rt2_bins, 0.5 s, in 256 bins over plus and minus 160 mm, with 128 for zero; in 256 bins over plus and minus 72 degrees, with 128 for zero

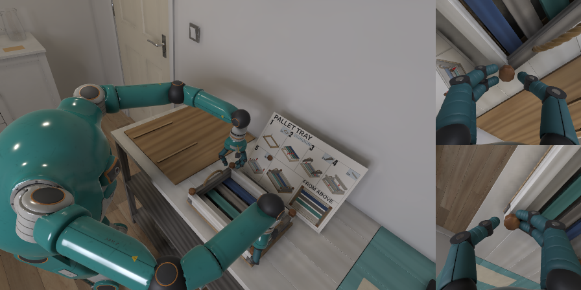R 606 -260 903, 0 -1 -100, 27 96 -1, 30, tips 0 -23 144, 12 20 145, -12 26 147. L 606 129 904, -1 0 -100, -99 13 1, 32, tips 0 24 145, 12 -25 147, -12 -24 146. Base. Camera 363 -626 1683, 17 74 -66, 99 -13 10

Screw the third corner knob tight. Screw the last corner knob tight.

0 129 130 128 129 129 225 185 128 128 128 128 127 129 128 127 128 128 128 128 128 128 129 186 128 128 128 128 129 128 128 128 128 128 128 128
